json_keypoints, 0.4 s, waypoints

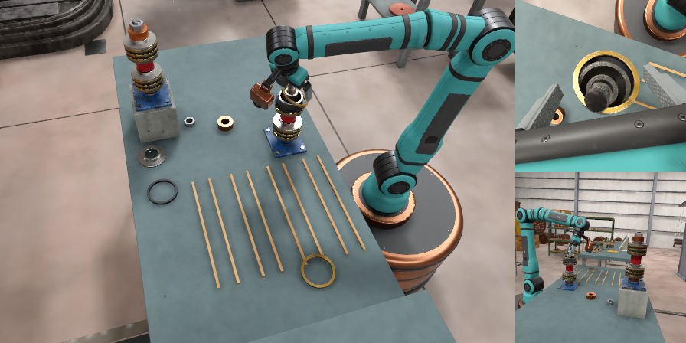R 440 -183 247, -34 -23 -91, -52 86 -2, 110. Camera 890 746 1111, -22 -58 -79, -95 30 4
{"arm": {"points": [481.1, -155.8, 356.2, 473.8, -238.9, 248.3, 406.7, -127.6, 245.3]}}

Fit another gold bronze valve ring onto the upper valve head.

{"arm": {"points": [475.3, -175.5, 356.4, 434.8, -244.6, 245.9, 433.0, -114.6, 241.8]}}
